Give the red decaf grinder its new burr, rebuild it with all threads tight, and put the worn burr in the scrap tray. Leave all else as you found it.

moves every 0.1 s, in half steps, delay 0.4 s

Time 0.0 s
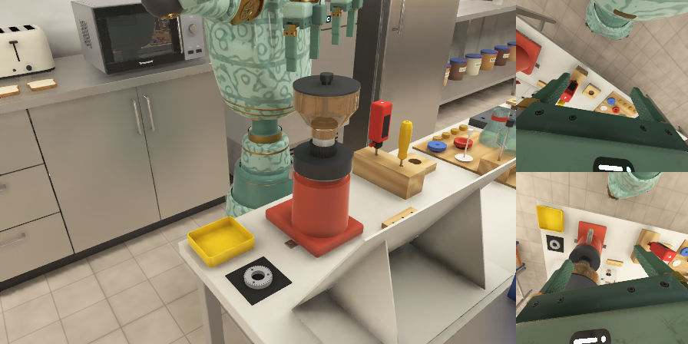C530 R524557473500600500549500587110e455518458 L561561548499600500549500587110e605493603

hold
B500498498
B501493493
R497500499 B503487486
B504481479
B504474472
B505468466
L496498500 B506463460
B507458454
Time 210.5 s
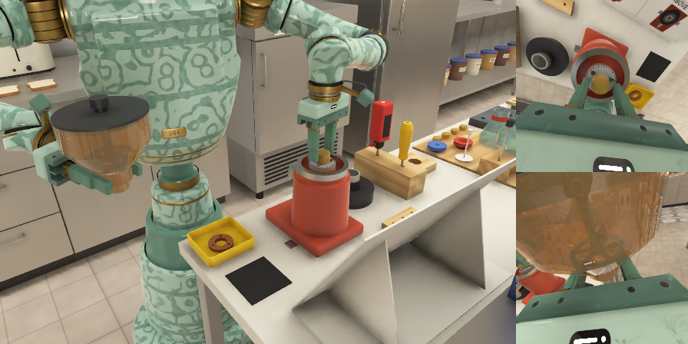C530 R449574379586518453452500412052e336537419 L533601442500600500437500422043e569557503

L501498502502392504500
L501500502503392501500
L500500500503392501500
L498498501501394502500
L499498503501394502500e503494501
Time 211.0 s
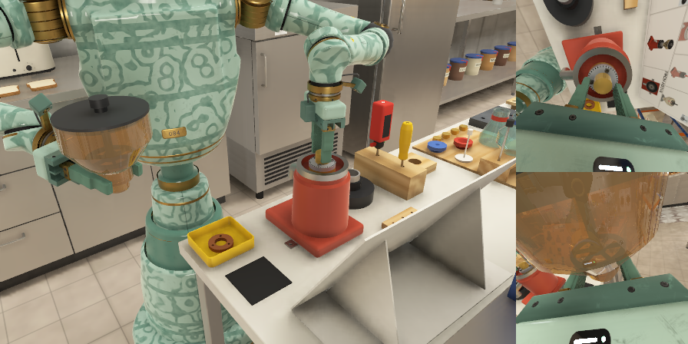C530 R449574379586518453452500412052e336537419 L533601442500600500535500406043e570553503

L501498502501392502500
L500500500501392502500
L498498501501392502500
L498498501501392502500
L500500500501394502500
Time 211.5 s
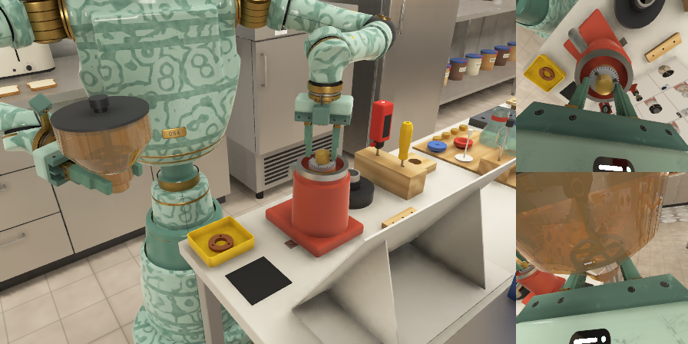C530 R449574379586518453452500412052e336537419 L533601443500600500598500482043e571550503

L501500502501394502500
L501498502501392502500
L500498500501406502500
L498498501501442502500
L498500501500472500500
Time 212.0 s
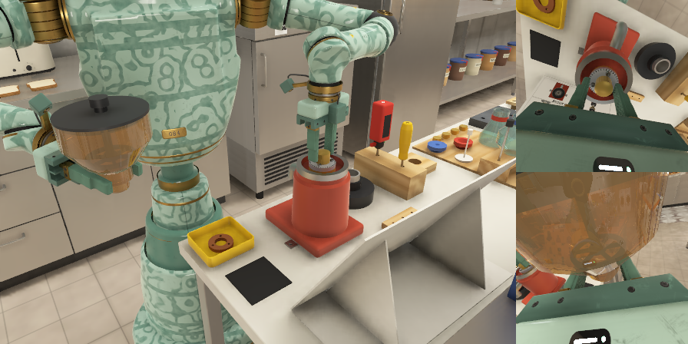C530 R449574379586518453452500412052e336537419 L533601442500600500565500576043e572547502

L501500502500484500500
L501498502498486501500
L500498500498484501500
L498500501500484500500
L496498500502486499500e501484491
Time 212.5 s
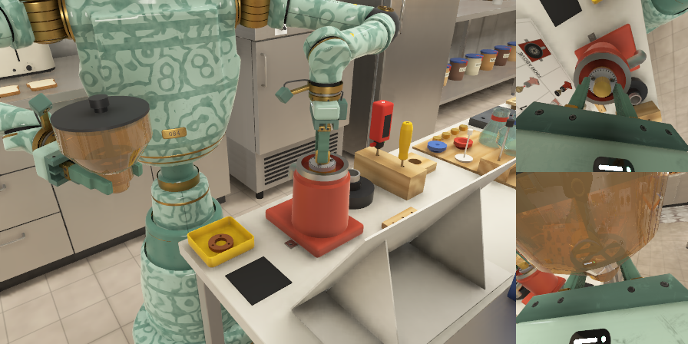C530 R449574379586518453452500412052e336537419 L533601442500600500501500600043e572545502

L497498499500486500500e507446491
L496500500500484500500e506422484
L499500503501484502500e501412482
L502498504501484502500e493408477
Re500498500 L502498504502484499500e485402474
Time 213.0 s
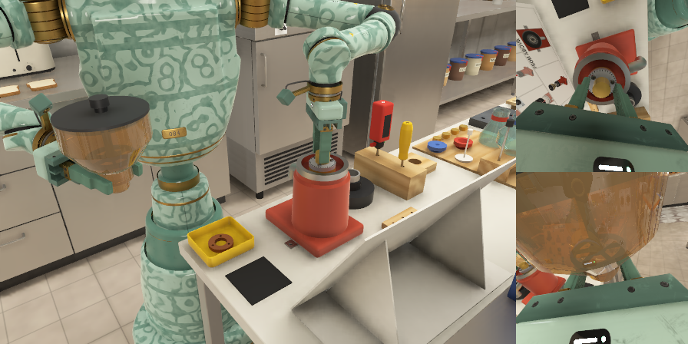C530 R449574379586518453452500412052e336537419 L532601442500600500486500599043e573543502

L506498504501484497500e480410473
L510498502e490448491
L505496502500496500460e495480498
L502500504500500500460e501498502
L501500502500500500468e501500502
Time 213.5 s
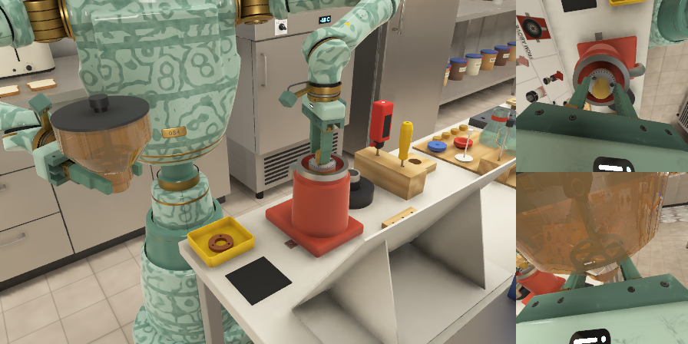C530 R449574379586518453452500412052e336537419 L532601442499600500471500596043e572519496

L501500502
hold
hold
L499500503500546500500e512538512
L499500503499592498500e519562520
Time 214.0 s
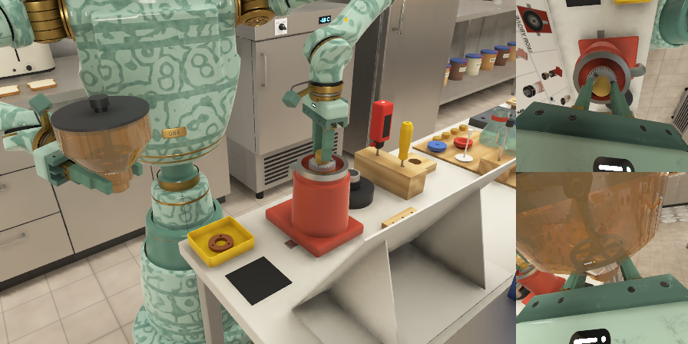C530 R449574379586518453452500412052e336537419 L533601442500600500467500594031e570512494

L500500500500606500500
L500500500500608500500
L500500500497608499500
L499500498497608499500
L499500498497608499500
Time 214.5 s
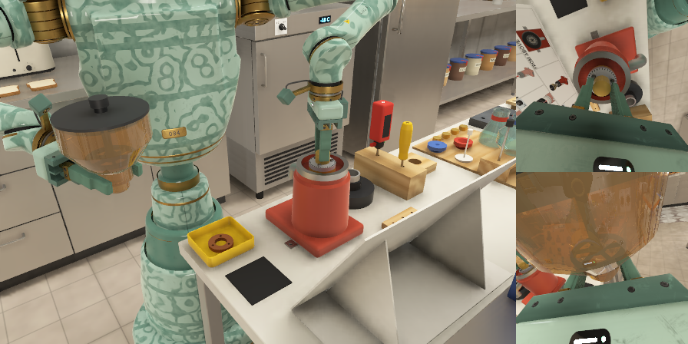C530 R449574379586518453452500412052e336537419 L533601442500600500500500600031e572518496

L499500498497608499500
L497500497499608498500
L497500497499606498500
L497500497500606500500
L495500498498608501500e501502502
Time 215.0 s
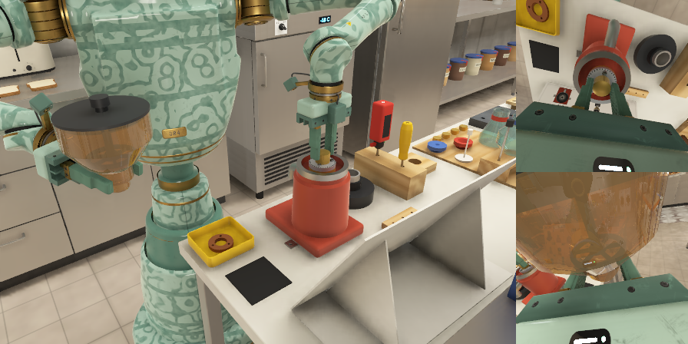C530 R450574379586518453452500412052e336537419 L533601443500600500586500551031e573523498

L495500498497608499500
L495500498497608499500
L493500499498608501500
L493500499498606501500
L491500499497606499500
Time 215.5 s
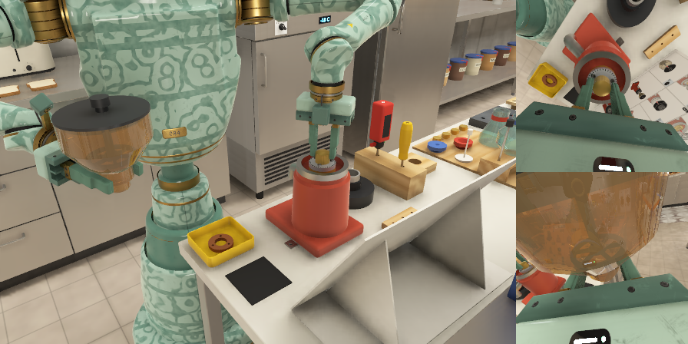C530 R450574379586518453452500412052e336537419 L534601443500600501588500453031e573525499

L491500499497608499500
L492500501498608501500
L492500501498608501500e501502502
L492500501500608500500
L492502501500606500500
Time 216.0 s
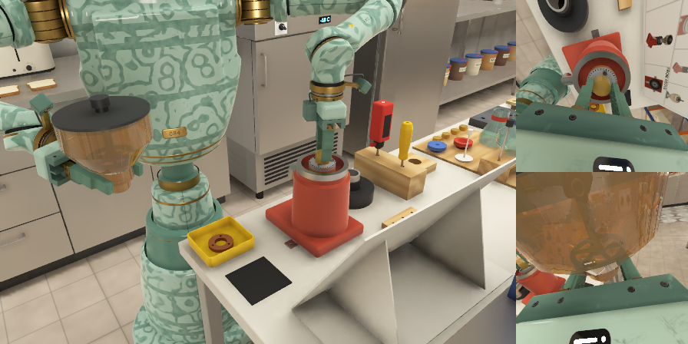C530 R450574379586518453452500412052e336537419 L534601443500600500506500400031e573527499

L493500503500606500500
L493500503500608500500
L493502503500608500500
L494500502500608500500
L494500502500608500500e500502500
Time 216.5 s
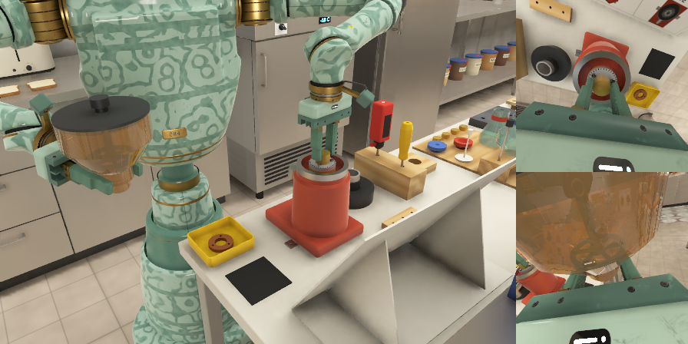C530 R450574379586518453452500412052e336537419 L534601442501600500417501444031e573529499

L494502502500602500500
L494500502500574500500
L496500502500546500500
L496500502500534500500
L496500502499530498500
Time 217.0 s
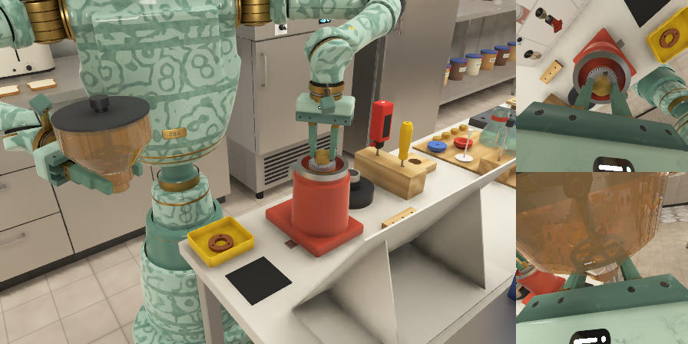C530 R449574379586518453452500412052e336537419 L533601442500600500409500542031e574531500

L496500502499530498500
L494502502500530500500
L494502502498530501500e499536507
L496502502498520501500e498544510
hold
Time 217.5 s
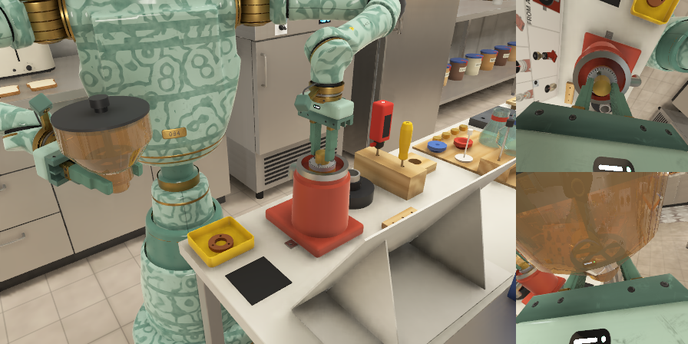C530 R449574379586518453452500412052e336537419 L533601442500600500440500580031e574532500

hold
hold
L494500500500512500500e493548503
L494500500500518500500e487584510
L496500500499518503500e480588510
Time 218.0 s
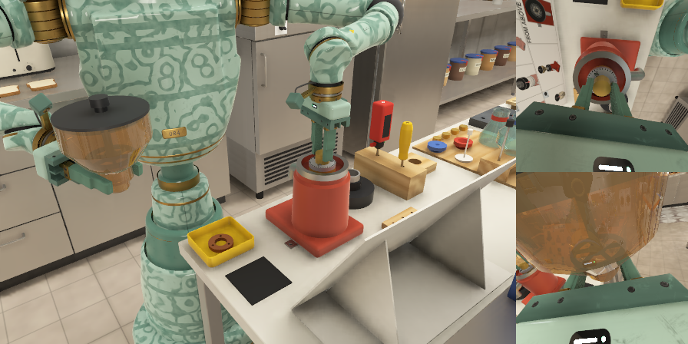C530 R449574379586518453452500412052e336537419 L533601442500600500456500590031e573538501

L496500500498518501500e479582511
L497500499498518501500e474574506
L498502501498520501500e474566504
L498502501496520502500e474556504
L500502500498514501500e481538501
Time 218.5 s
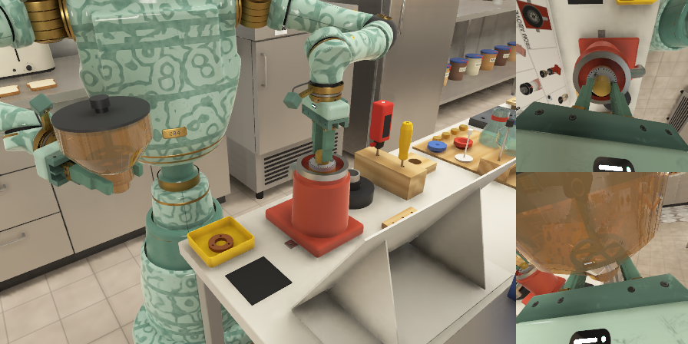C530 R450574379586518453452500412052e336537419 L533601442500600501464499593031e571551503

hold
hold
hold
L500502500500502500514
hold
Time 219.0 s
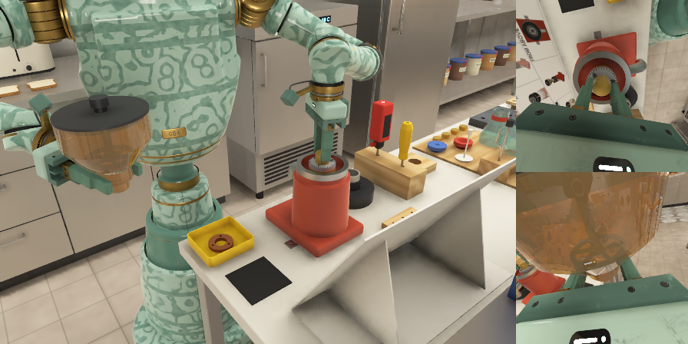C530 R449574379586518453452500412052e336537419 L533601443500600500479500598031e565566504

hold
hold
L498486501497490499500
L498448501500460500500
L500414504501434502519
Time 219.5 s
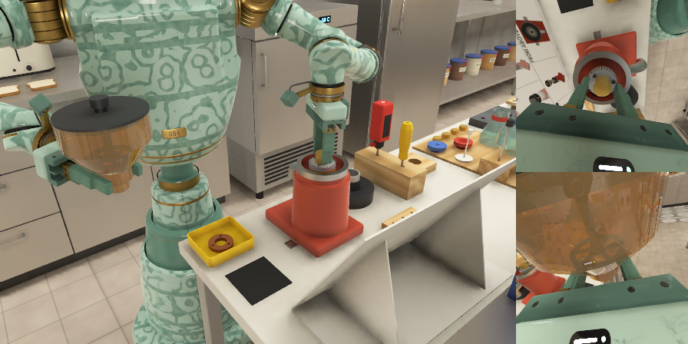C530 R449574379586518453452500412052e336537419 L533602442500600501480499598045e565567503

L502404506501420502500
L505416511503414501500
L511444521503412501500
L519478529501410502500
L527516539501410502500
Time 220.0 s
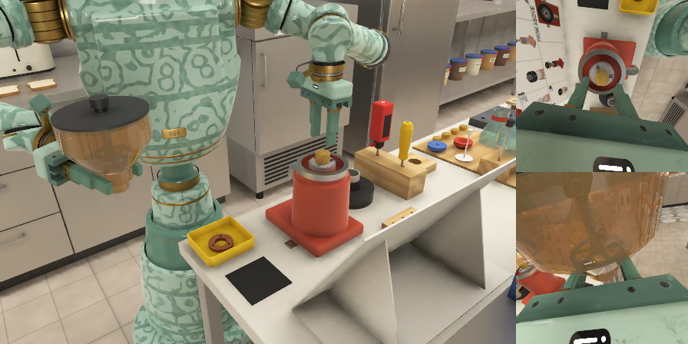C530 R449574379586518453452500412052e336537419 L533589442500600499447500585045e569557501

L531546548501412502500
L531564550501418502500
L534574551501422502500
L534576551501424502500
L534576551501424502500
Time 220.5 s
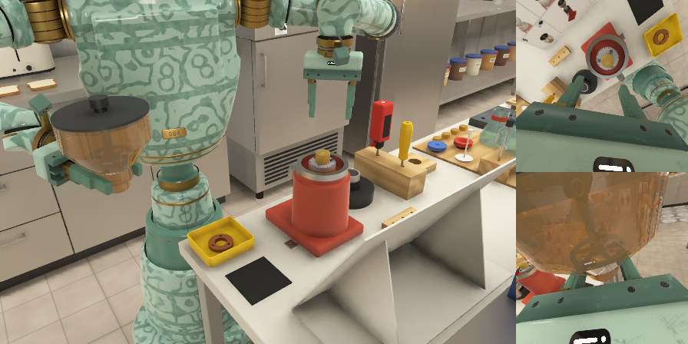C530 R449574379586518453452500412052e336537419 L538582450500600500401500515064e574542508

L534576551500424500500
L532576552500424500500
L532576552498424501500
L534576551498424501500
L533574549501424502500
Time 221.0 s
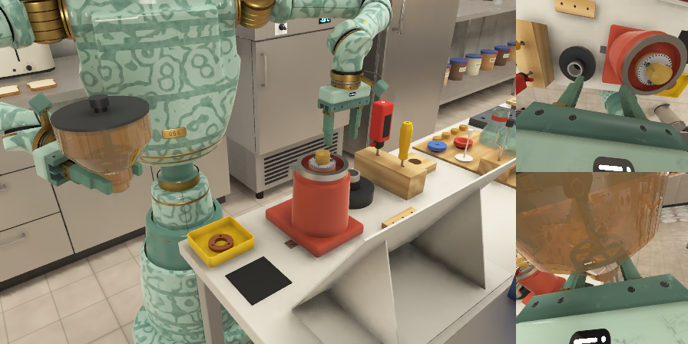C530 R449574379586518453452500412052e336537419 L548603464500600501418500443064e574535528

L529566544501432502500
L515536526500462500500
hold
hold
L500498500
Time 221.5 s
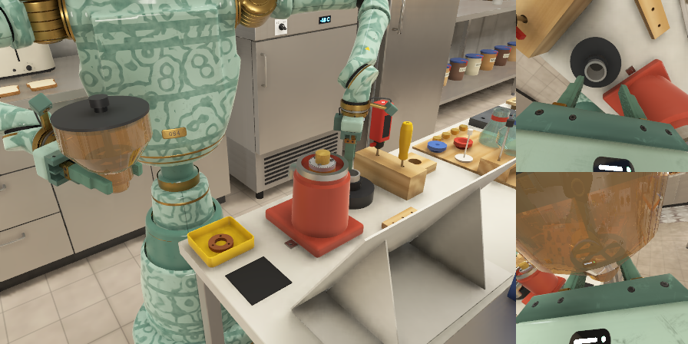C530 R449574379586518453452500412052e336537419 L557625479500600500477500403064e573528535

hold
hold
hold
hold
L502514499
L501528497
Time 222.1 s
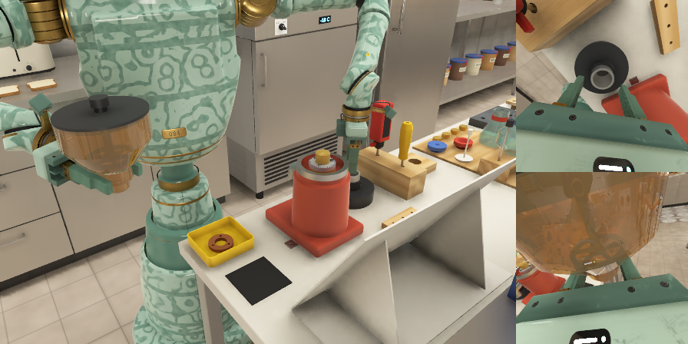C530 R449574379586518453452500412052e336537419 L558627481500600500487500401064e573528536

L502532499
L502528499
L498516501
L498504501
hold
L501500502500500500460
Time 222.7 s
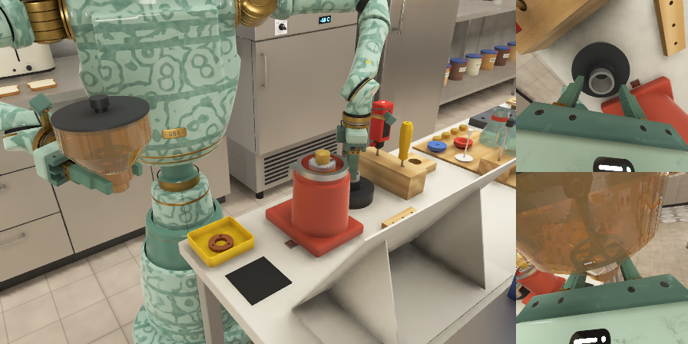C530 R449574379586518453452500412052e336537419 L559632480500600500487500401064e573532534

L501500502500500500460
L500498500500500500460
L500498500500500500490
L500498500500500500490
L500498500500500500490
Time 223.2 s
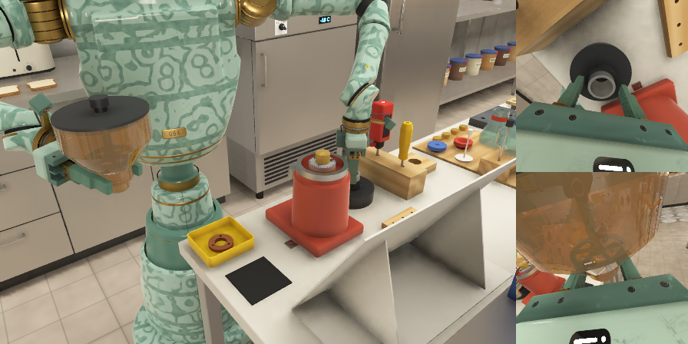C530 R449574379586518453452500412052e336537419 L559635480500600500487500401049e573533533

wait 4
L500474500500480500500
L500444500500458500500
L501418502500434500500
L499398503501416502500
L499392503501408502500
L498398501500406500500
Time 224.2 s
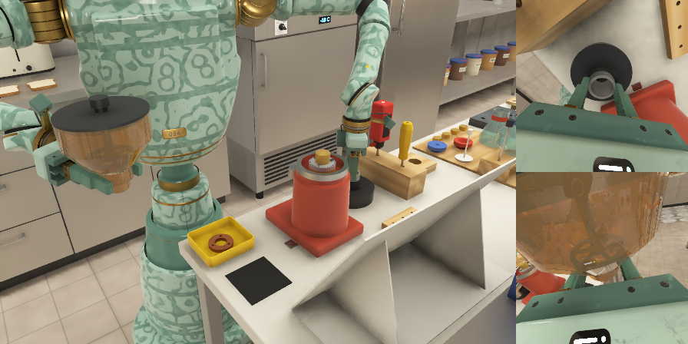C530 R450574379586518453452500412052e336537419 L559633480500600500493500400044e573532534

L501400502500404500500
L500400500501404502500e477448529
L497404497501406502500
L492412490500406500500
L485424480500406500500
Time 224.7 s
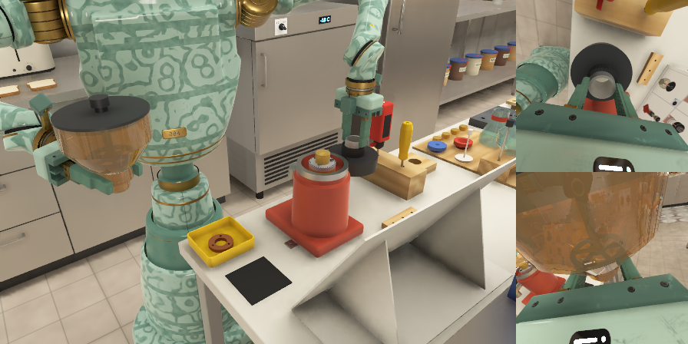C530 R449574379586518453452500412052e336537419 L559608480500600500566500425044e570516541

L478438468501406502500
L468454455499404503500
L462466444499406503500e515492446
L456478440501412502500e521506431
L456488436501414502500e513492417
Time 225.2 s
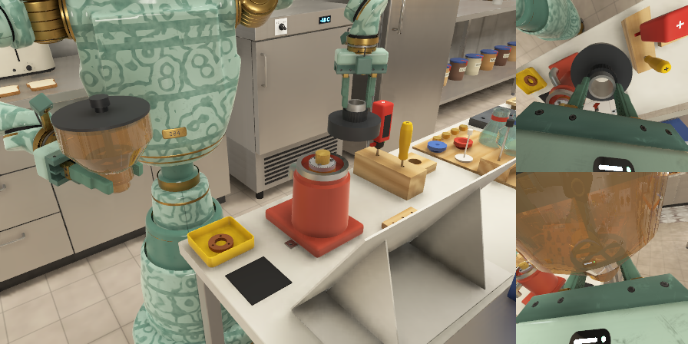C530 R449574379586518453452500412052e336537419 L557584478500600501600500507044e565503544

L454492430499412503500e491452404
L447490425499408503500e467426390
L444492422498406501500e452424384
L446496423500408500500
L463510448501428502500
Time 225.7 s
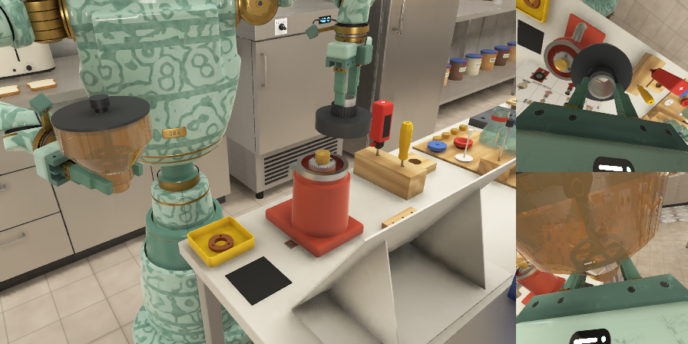C530 R450574379586518453452500412052e336537419 L547578462500600501558499581044e569499527

L485530478498456501500
L499536498497480499500
L503530503
L503522501
L500516500500500500500
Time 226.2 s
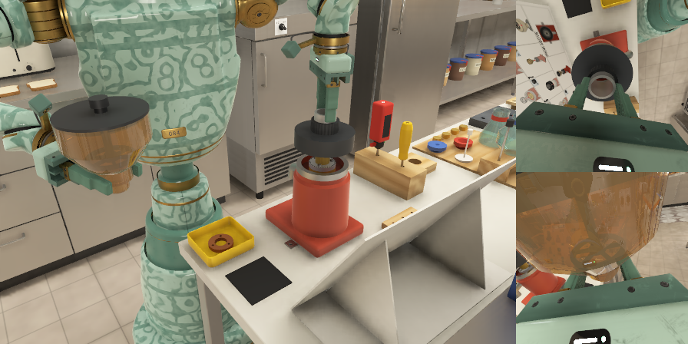C530 R449575379586518453452500412052e336537419 L533580443499600501479499598044e557482498

L499512503
L499508503
L499504503
hold
L501500502
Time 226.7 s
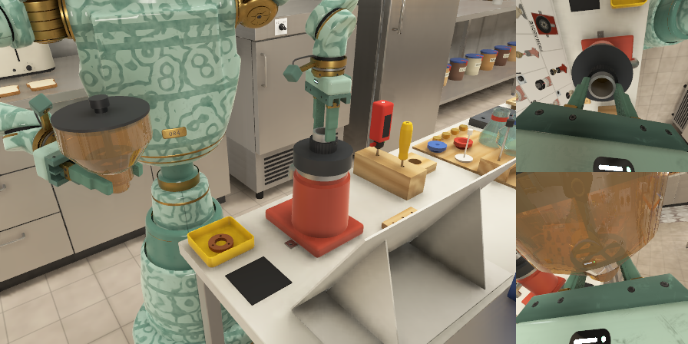C530 R449574379586518453452500412052e336537419 L533589442500600500471500596044e556485491

hold
L501506502498500501525
hold
hold
hold
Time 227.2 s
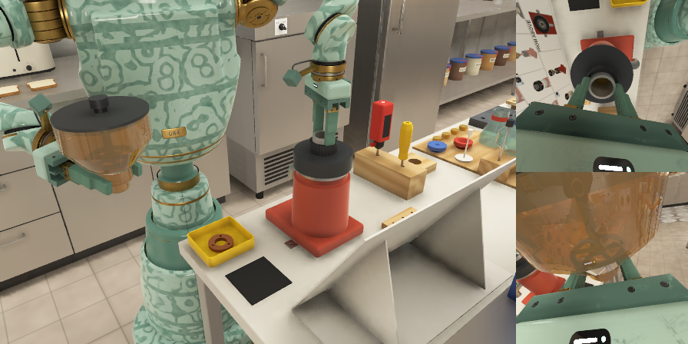C530 R449574379586518453452500412052e336537419 L533591442500600500470500596044e556485490

Le503504503
L498508501e510516498
L497524499e516530491
L497522499e511526491
L500510500e505512496
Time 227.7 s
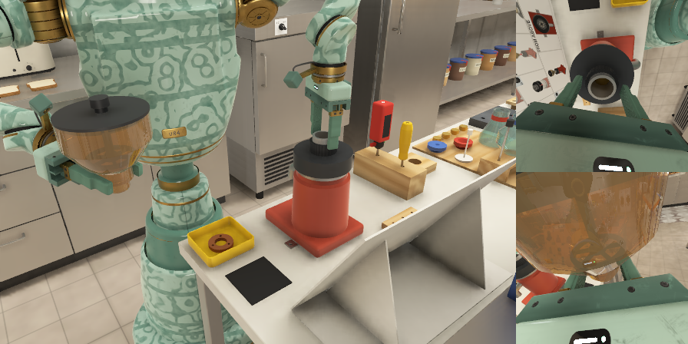C530 R449574379586518453452500412052e336537419 L533592442500600500470500596069e556486490

Le503504501
L499498503500500500460
L498498501500500500460
L500498500500500500460
L500500500500500500490
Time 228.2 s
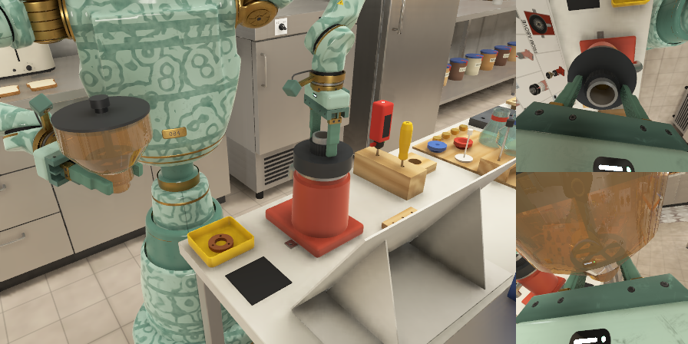C530 R449574379586518453452500412052e336537419 L533596442500600500471500596069e559490488

L500500500500500500490
L500500500500500500490
hold
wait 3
L500500500499546498500
L500500500499592498500
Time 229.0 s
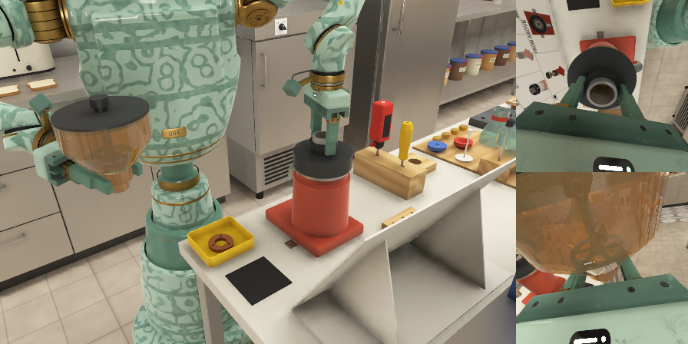C530 R449574379586518453452500412052e336537419 L533596442500600500470500596059e559490488

L500500500497606499500e524532516
L500498500497606499500
L500498500497606499500e522532517
L500498500496606500500
L499498498496606500500
L499498498496606500500e518530516
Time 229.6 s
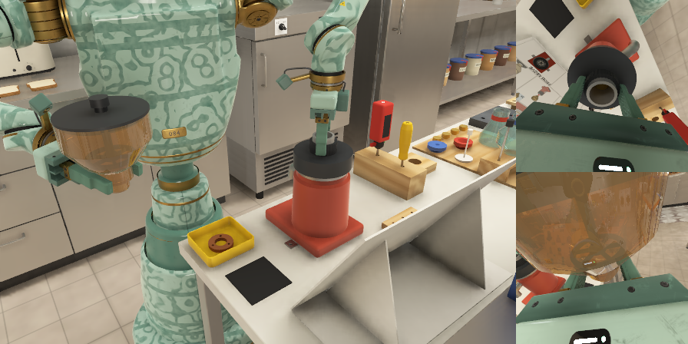C530 R449574379586518453452500412052e336537419 L533596442500600501535499594059e562495490

L499498498496606500500
L499498498496606502500
L499498498498606501500e511522511
L499498498498604501500
L499498498496604500500
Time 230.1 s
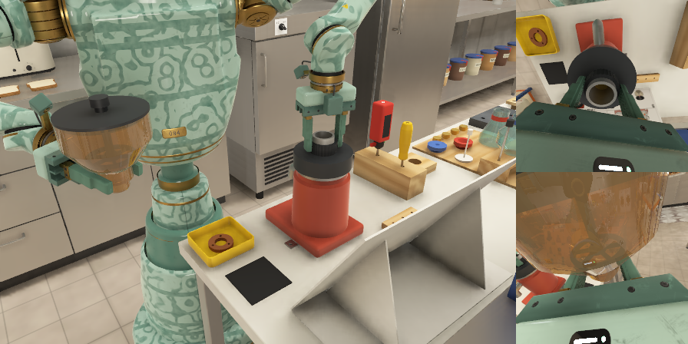C530 R449574379586518453452500412052e336537419 L533596442501600501598499518059e567503494

L497498499496606500500
L497498499497606499500
L497498499497606499500
L498498501497606499500e497492499
L498498501495606498500
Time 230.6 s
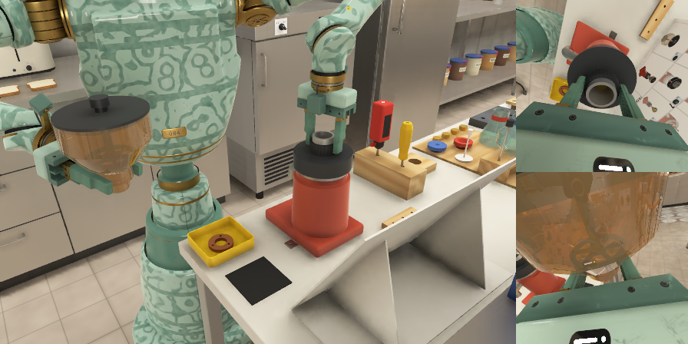C530 R449574379586518453452500412052e336537419 L533596442500600501566501425059e570508496

L498498501495606498500e498496501
L498498501496606500500
L498498501496606500500
L498498501496606500500e503502507
L499498503496606500500
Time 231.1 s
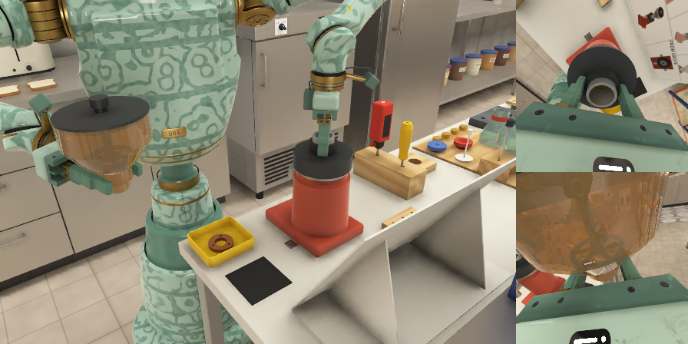C530 R449574379586518453452500412052e336537419 L533596442500600501469501405059e570509496

L499498503496606502500e500500504
L499498503498606501500
L499498503498606501500
L501498502498606501500
L501498502497600499500
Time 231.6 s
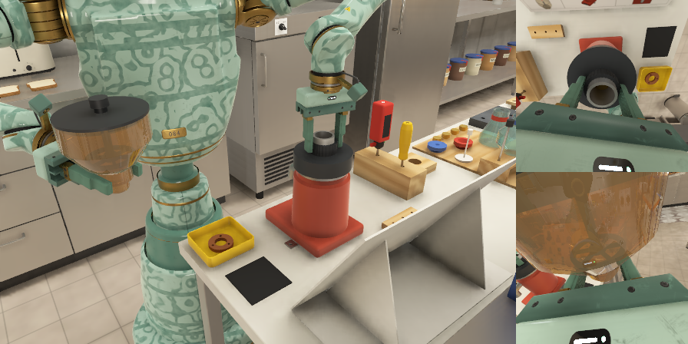C530 R449574379586518453452500412052e336537419 L533596442501600501402501478059e570509496

L501498502497576499500
L501498502497552499500e505514507
L499498503497542499500e512538514
L502498504499532498500e516554517
hold
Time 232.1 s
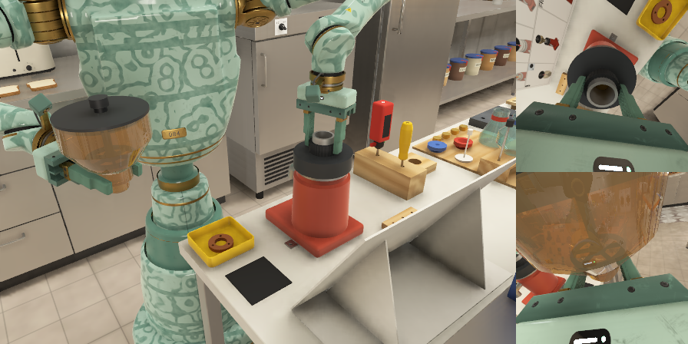C530 R449574379586518453452500412052e336537419 L532596442500600501427499569059e571511497

L502498504497504499500
hold
hold
L502498504499498498510
hold
